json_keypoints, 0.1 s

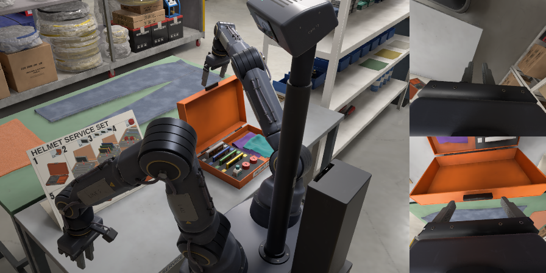R 594 -444 322, 25 0 -97, 0 100 0, 107. L 295 404 182, 9 3 -100, -25 97 0, 20. Base. Camera -364 670 976, 56 -62 -54, -74 -67 0
{"right": {"points": [563.8, -443.9, 438.2, 593.7, -507.3, 321.8, 593.4, -379.9, 322.0]}, "left": {"points": [283.7, 400.8, 301.3, 289.9, 423.4, 181.9, 300.1, 384.5, 181.9]}, "base": [0.0, 0.0, 0.000]}

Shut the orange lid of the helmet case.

{"right": {"points": [573.2, -443.6, 415.9, 603.2, -505.6, 299.6, 602.9, -381.2, 299.7]}, "left": {"points": [284.5, 400.7, 301.1, 290.7, 423.2, 181.7, 300.9, 384.3, 181.7]}}
